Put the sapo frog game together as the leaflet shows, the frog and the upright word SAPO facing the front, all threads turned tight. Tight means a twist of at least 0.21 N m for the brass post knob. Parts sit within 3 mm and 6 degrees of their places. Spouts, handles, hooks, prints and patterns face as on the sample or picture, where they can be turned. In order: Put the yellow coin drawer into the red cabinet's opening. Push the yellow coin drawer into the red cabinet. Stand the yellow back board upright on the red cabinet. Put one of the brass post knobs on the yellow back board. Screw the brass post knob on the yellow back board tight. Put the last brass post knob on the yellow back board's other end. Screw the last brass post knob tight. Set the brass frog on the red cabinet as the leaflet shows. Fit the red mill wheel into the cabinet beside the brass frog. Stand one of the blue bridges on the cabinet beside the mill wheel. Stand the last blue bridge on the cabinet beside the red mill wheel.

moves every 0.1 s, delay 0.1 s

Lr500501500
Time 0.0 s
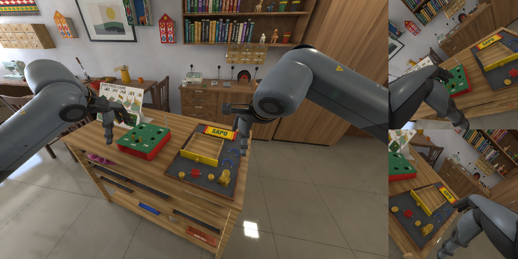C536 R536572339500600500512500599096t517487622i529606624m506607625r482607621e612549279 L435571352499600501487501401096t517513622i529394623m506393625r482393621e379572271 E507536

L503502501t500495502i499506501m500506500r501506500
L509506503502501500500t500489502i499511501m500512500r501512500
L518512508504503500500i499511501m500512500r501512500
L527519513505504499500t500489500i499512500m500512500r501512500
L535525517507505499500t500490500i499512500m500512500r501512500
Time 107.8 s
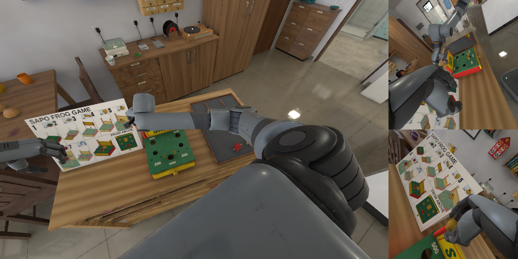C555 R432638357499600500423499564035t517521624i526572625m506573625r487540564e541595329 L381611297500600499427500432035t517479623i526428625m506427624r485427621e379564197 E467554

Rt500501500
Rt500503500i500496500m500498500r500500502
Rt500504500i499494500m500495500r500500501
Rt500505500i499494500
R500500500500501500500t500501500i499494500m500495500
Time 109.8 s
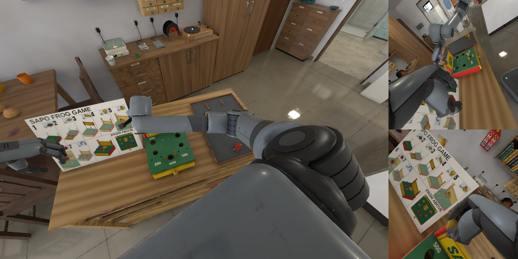C555 R432638357499600500435500576019t514528623i525562624m506565624r487541558e540597328 L381611297500600499427500432035t517479623i526428625m506427624r485427621e379564197 E467554

R501499502500511500500
R501499502500511500500
R501499502501511500500
R502500502501510500500e494500499
R502500502500508500500
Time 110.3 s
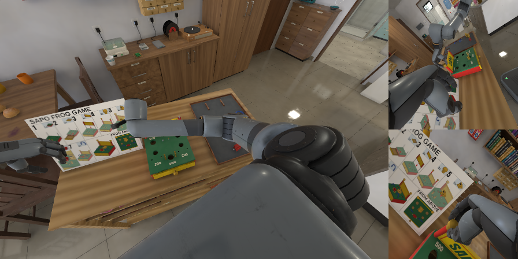C555 R432638357499600500452499588019t513528623i525562624m506565624r487542557e535599326 L381611297500600499427500432035t517479623i526428625m506427624r485427621e379564197 E467554

R502499502500505500500t511537483m500481491r500501499
R502499502500504500500
R502500502500504500500
R502500502500505500500
R502499502500505499500
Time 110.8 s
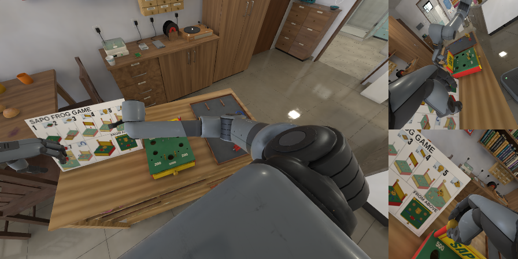C555 R432638357499600500458499591019t513528623i525562624m506565624r486543556e534599325 L381611297500600499427500432035t517479623i526428625m506427624r485427621e379564197 E467554

R502500502500504499500
R502500502500504500500t512538483
R502499502500505500500
R502500502500505500500
R502500502500504500500
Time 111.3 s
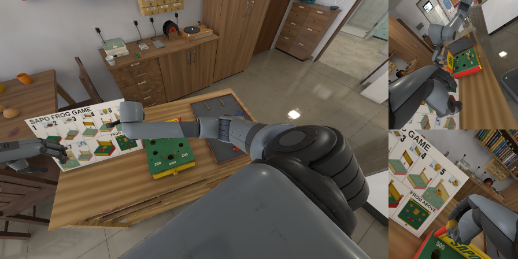C555 R432638357499600500464500593019t514527623i525562624m506565624r486543556e532600324 L381611297500600499427500432035t517479623i526428625m506427624r485427621e379564197 E467554

R502500502500504500500
R502500502500505500500
R502500502500505500500
R501500501500500500500
Rt513538482
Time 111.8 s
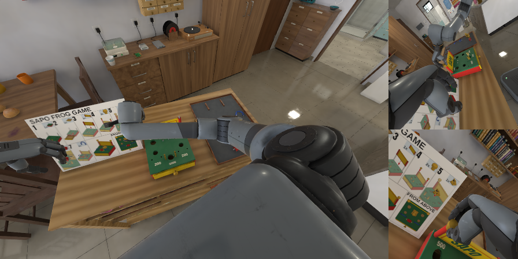C555 R432638358499600500468500595019t514527623i525562624m506565624r486543556e531600324 L381611297500600499427500432035t517479623i526428625m506427624r485427621e379564197 E467554

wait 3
Rt510533486i499483493m500485493
Rt504515497i499493498m500493498
Rt499500500i500501500m500501500
Rt500499500i500501500
Rt500499500i500502500m500502500
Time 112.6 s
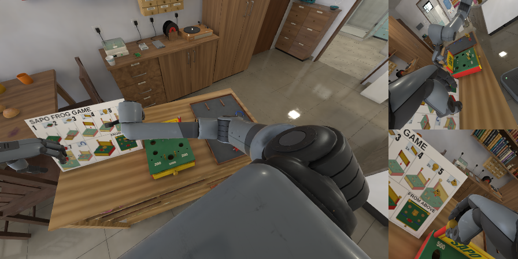C555 R432638358499600500467500594022t516526624i525562625m506565624r486543556e531600324 L381611297500600499427500432035t517479623i526428625m506427624r485427621e379564197 E467554

Rt500499500i500502500m500502500
Rt500497499i500505500m500504500
Rt501492499i501512500m500510500r500499504
Rt501487500i501515500m500514500r500499505
Rt501488500i501514500m500514500r500499505
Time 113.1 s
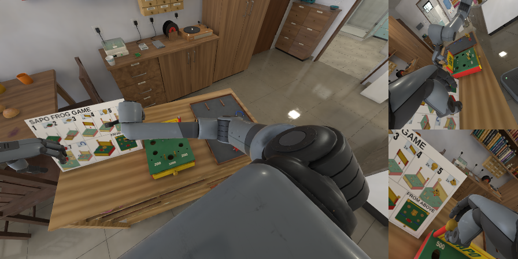C555 R432638358499600500467500595038t516519623i526573625m506574624r487542559e531600324 L381611297500600499427500432035t517479623i526428625m506427624r485427621e379564197 E467554

Rm500508501r500499505
Rt500497500m500503500r500499505
Rr500499504
hold
hold
hold
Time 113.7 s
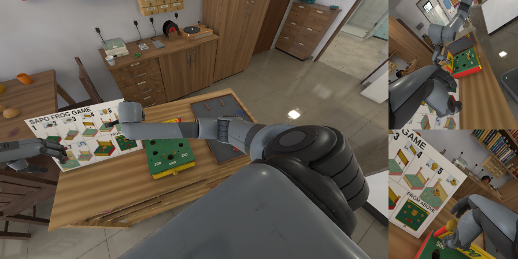C555 R432638358499600500467500595058t517509623i527583625m506584624r487540566e531600324 L381611297500600499427500432035t517479623i526428625m506427624r485427621e379564197 E467554

hold
R500499499
R500498500
R501493500
R503488500
R512484500500499500500
R523481500
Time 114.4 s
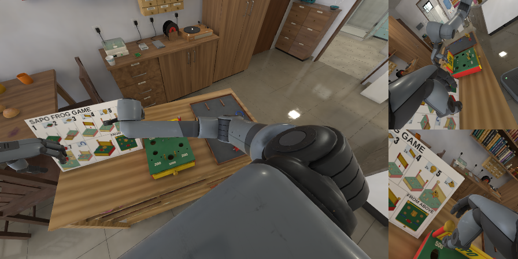C555 R433635357499600500467500594058t517509623i527583625m506584624r487540566e531600324 L381611297500600499427500432035t517479623i526428625m506427624r485427621e379564197 E467554

R537481500500498500500
R549483500500497500500
R557485501500497499500e554495499
R560486502500497499500e558491497
R560488507500497499500e559487492
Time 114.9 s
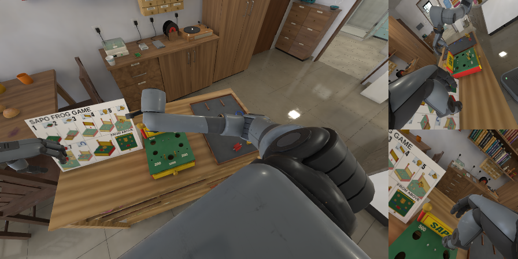C555 R457625358499600500463499593058t517509623i527583625m506584624r487540566e552599325 L381611297500600499427500432035t517479623i526428625m506427624r485427621e379564197 E467554

R558490514500497499500e557483489
R557492520499497499500
R556495524499497499500
R556497525500497500500
R557499523500497500500
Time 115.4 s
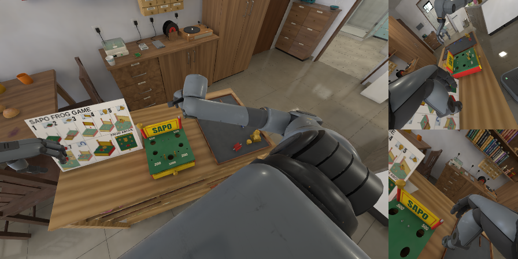C555 R489621368499600499458500591058t517509623i527583625m506584624r487540566e583589318 L381611297500600499427500432035t517479623i526428625m506427624r485427621e379564197 E467554

R558500518500498499500
R560500515501498499500
R560500510501498499500
R561501504500498500500
R559506498500498500500
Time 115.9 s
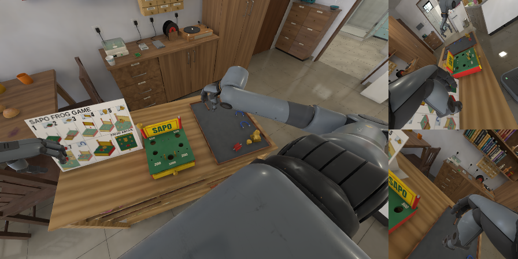C555 R522621376499600500453500588058t517509623i527583625m506584624r487540566e604575301 L381611297500600499427500432035t517479623i526428625m506427624r485427621e379564197 E467554

R557513492500498499500
R552521486500498499500
R548528481500498499500
R543535476500498499500
R539539472500498499500
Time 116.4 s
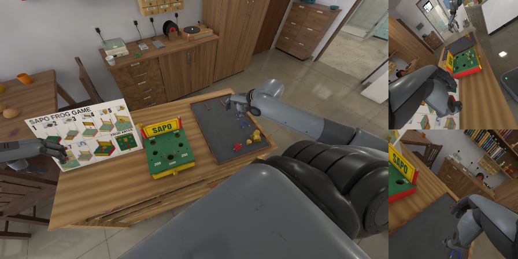C555 R551632368499600500449500586058t517509623i527583625m506584624r487540566e614573276 L381611297500600499427500432035t517479623i526428625m506427624r485427621e379564197 E467554

R537540475500497499500
R538542480500497499500
R538543487500498500500
R538542493500498500500
R533538498
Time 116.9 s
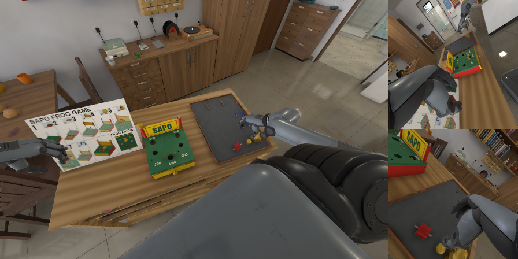C555 R572654357500600500445500584058t517509623i527583625m506584624r487540566e615571261 L381611297500600499427500432035t517479623i526428625m506427624r485427621e379564197 E467554

R525532500500498499500
R514522501
R506513500
R501506499
hold
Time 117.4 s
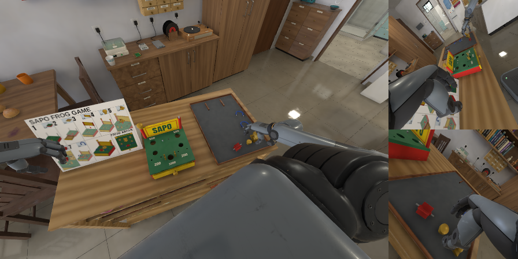C555 R582668356500600500443500582058t517509623i527583625m506584624r487540566e615571265 L381611297500600499427500432035t517479623i526428625m506427624r485427621e379564196 E467554

hold
hold
R501504501499500500500t500506500i500496500m500496500
R502508501i500495500m500495500
R502513501t500506500i500495500m500495500
R502517501t500504500i500495500m500495500
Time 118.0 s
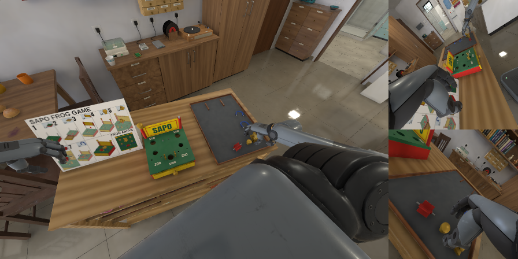C555 R582670357500600499443501582051t517513623i527580625m506581624r487540566e615572266 L381611297500600499427500432035t517479623i526428625m506427624r485427621e379564197 E467554

R501516501t500504500i500495500m500495500
R500513500t500504500i500495500m500495500
R500510500i499495500m500495500
R500506500t500503500i499495500m500495500
R500502500t500503500i499494500m500495500
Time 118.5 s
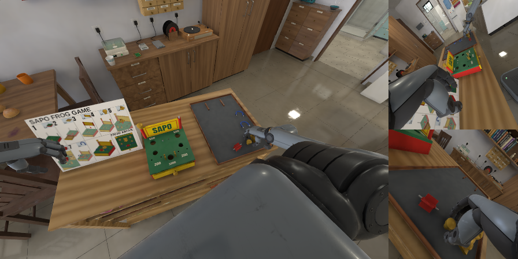C555 R582678357500600499443501582038t517519623i526573625m506573624r487540566e613577269 L381611297500600499427500432035t517479623i526428625m506427624r485427621e379564196 E467554

Rt500504500i499494500m500495500
Ri499494500m500495500
Rt500504500i500496500m500495500
Rt500504500i500500499m500495500
Rt500499500m500495500
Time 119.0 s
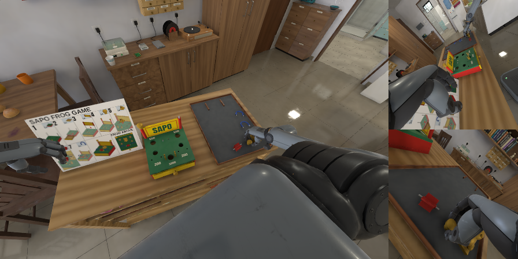C555 R582678357500600499443501582026t517523623i525565625m506565624r487540566e613577269 L381611297500600499427500432035t517479623i526428625m506427624r485427621e379564197 E467554

Ri500501500m500495500
Rt500504500i500498500m500499500
Rt501512498i500495499m500498498r500500498
Rt501513498r500500497
Rt500509498
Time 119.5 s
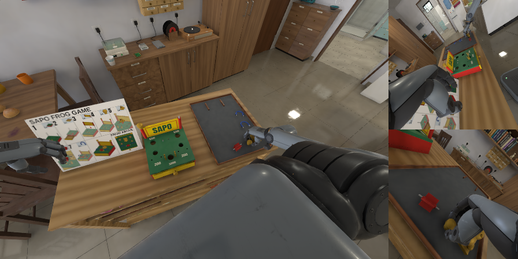C555 R582678357500600499443501582023t517525624i525565625m506562625r487540566e613577269 L381611297500600499427500432035t517479623i526428625m506427624r485427621e379564197 E467554

R500500500t501509498i500495499m500496499r500500497
Rt501510497i499493498m500495498r500500497
R500499500
R500497500t501512497i499492498m500494498r500500497
R500492500
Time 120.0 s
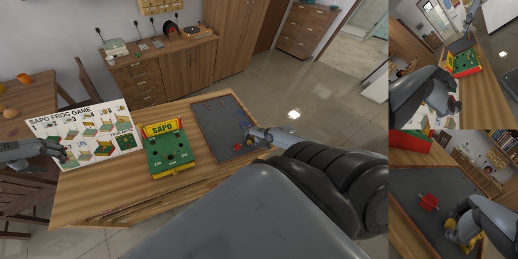C555 R582678357500600499443501582021t517526623i525565624m506562624r487541561e613577269 L381611297500600499427500432035t517479623i526428625m506427624r485427621e379564197 E467554

R499488500
R495483500500498500500t502513497r500501498
R490479501499495500500t502514497m500494498
R479475503500490500500t502516496i499491497m500493497r500501498
R468474505500484500500t502517496r500501499
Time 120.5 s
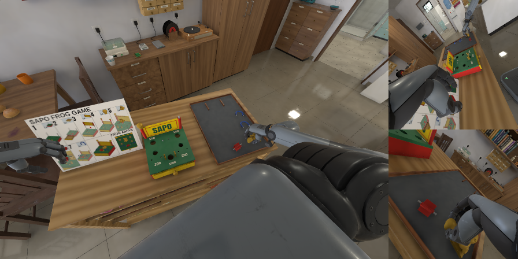C555 R580671357500600499440501580021t517526623i525565625m506562624r487541558e615572269 L381611297500600499427500432035t517479623i526428625m506427624r485427621e379564197 E467554

R457475507500479500500r500501499
R450476508500476500500i499491498
R448476508500475500500
R447476508500474500500
R447476508499474500500
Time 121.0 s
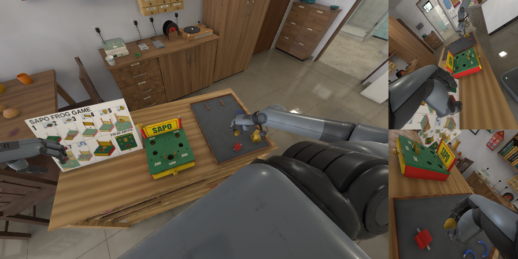C555 R557657361501600500414501551021t517526623i525565625m506561624r486543556e615565283 L381611297500600499427500432035t517479623i526428625m506427624r485427621e379564196 E467554

R447476509499474500500
R448476509500474501500
R448476509500475501500
R447476509500475500500
R447476509500474500500
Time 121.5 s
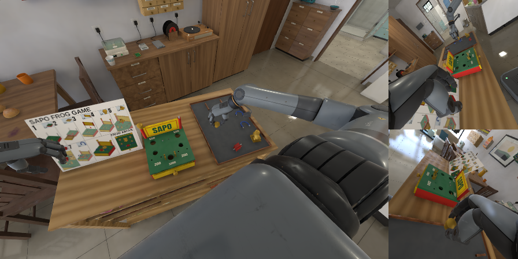C555 R527644366501600500400501503021t517526623i525565625m506561624r486543556e605568304 L381611297500600499427500432035t517479623i526428625m506427624r485427621e379564196 E467554

R446475509500474501500
R446475509500475501500
R447475509500475501500
R448476509500475501500
R455483507501478500500
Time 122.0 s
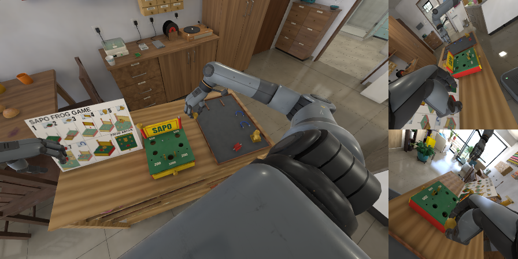C555 R495630371500600499414500450021t517526623i525565625m506561624r486543556e576579329 L381611297500600499427499432035t517479623i526428625m506427624r485427621e379564196 E467554

R463491506501482500500
R475500504500488501500
R486506502500494501500
R495509501501498500500
R500507500
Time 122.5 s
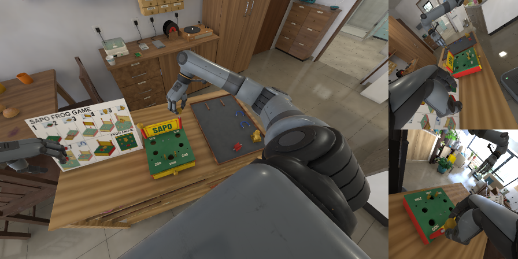C555 R481629374500600499429500430021t517526623i525565625m506561624r486543556e561581335 L382611297500600499427500432035t517479623i526428625m506427624r485427621e379564196 E467554

R501503500
R500501500
hold
hold
hold
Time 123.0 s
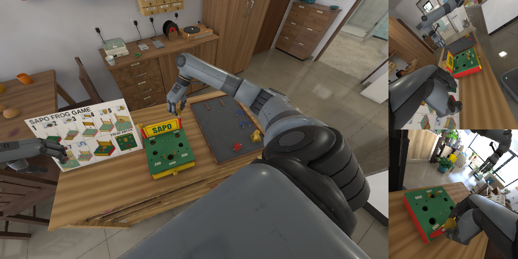C555 R480631374500600500429500430021t517526623i525565625m506561624r486543556e560581335 L381611297500600499427500432035t517479623i526428625m506427624r485427621e379564196 E467554

hold
R500501500
R499503501
R499504501
R499504501
R499504501
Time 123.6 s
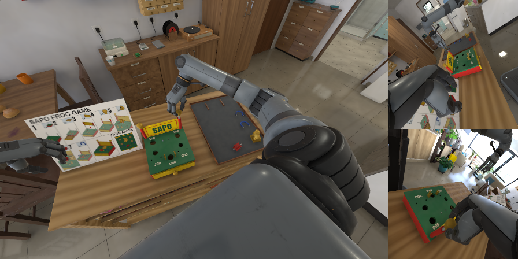C555 R480632374500600500429500430021t517526623i525565625m506561624r486543556e560582335 L381611297500600499427500432035t517479623i526428625m506427624r485427621e379564196 E467554

R499504501
R499504500
R500504500
R500505500
R500505500
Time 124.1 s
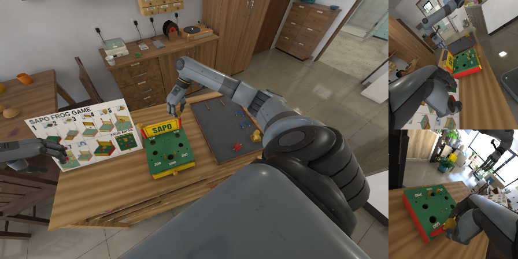C555 R479635375500600500429500430021t517526623i525565625m506561624r486543556e559583335 L381611297500600499427500432035t517479623i526428625m506427624r485427621e379564196 E467554

R500504500
R500504500
R500505499i499489497
R500504499
R500499500
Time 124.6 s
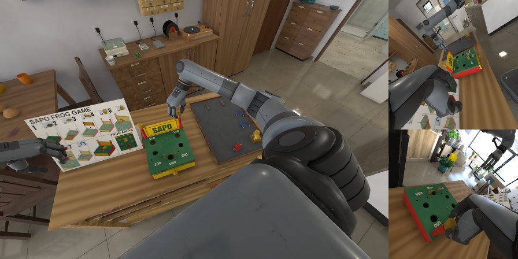C555 R479637375500600500429500430021t517526623i525565625m506561624r486543556e558584334 L381611297500600499427500432035t517479623i526428625m506427624r485427621e379564197 E467554

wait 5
Rt501513497i499492498m500495499
Rt500505499i500497499m500498499
Rt500499500i500501500m500501500
Rt500499500i500501500
Rt500499500i500502500m500502500
Rt500498500i500502500m500502500
Rt500495500i501505500m500506500r500500501
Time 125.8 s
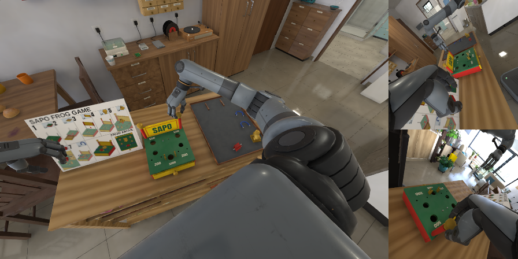C555 R479637375500600500429500430025t517524624i525567625m506563624r486543556e558584334 L381611297500600499427500432035t517479623i526428625m506427624r485427621e379564197 E467554

Rt500496500m500508500r500499505
Rt500499500m500506500r500497506
Rt500501500r500498507
Rt500502500m500501500r500499505
hold
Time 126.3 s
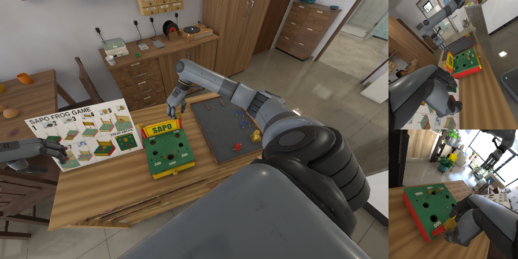C555 R479637375500600500429500430034t517521624i526572625m506571624r487540564e558583334 L381611297500600499427500432035t517479623i526428625m506427624r485427621e379564197 E467554

Rr500500502
R501500499
hold
R501500498
R501500498
R501500499
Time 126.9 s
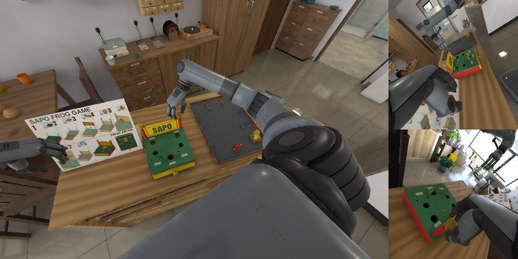C555 R480637374500600500429500430033t517522624i526572625m506571624r487540566e559584334 L381611297500600499427500432035t517479623i526428625m506427624r485427621e379564197 E467554

hold
hold
Rt500505500i499494500m500495500
R500500500500501500500
R500500500500502500500t500505500i499494500m500495500
R500500499500503500500t500499500i499494500m500495500
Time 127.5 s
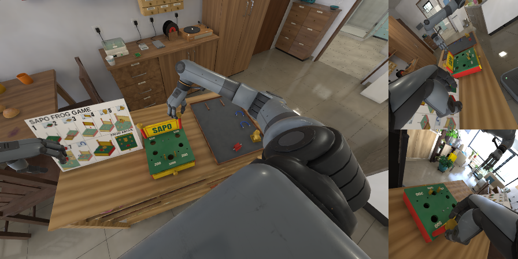C555 R480637374500600500428500431026t517525624i525567625m506567625r487540566e559584334 L381611297500600499427500432035t517479623i526428625m506427624r485427621e379564196 E467554

R500500499500504500500i499494500m500495500
R500500500500505500500i500499500m500495500
R500500500500512500500t501508499i500497499m500499499
R501500501500522500500t501514497i500495498m500498498r500500498
R501500500500535500500t502517496i499493498m500496498r500500497
